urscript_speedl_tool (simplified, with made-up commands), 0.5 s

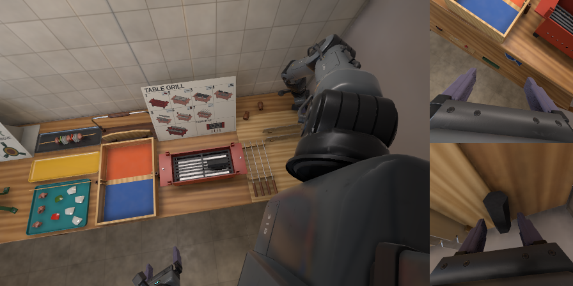R 482 885 564, 50 86 -6, 11 0 99, 60. L -180 751 -146, -24 84 49, 85 -6 52, 94. Base. Head -69 69. Camera 933, 0 93 36, 100 0 0

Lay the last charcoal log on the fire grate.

right: speedl(in_tool([0.016, -0.001, 0.028, -0.01, 0.00, 0.01]), a=5)
right: rq_move(201)
left: speedl(in_tool([0.000, 0.000, 0.000, 0.00, 0.00, 0.00]), a=5)
left: rq_move(0)
set_base([0.000, 0.000, 0.000])
set_head([0.00, 0.00])
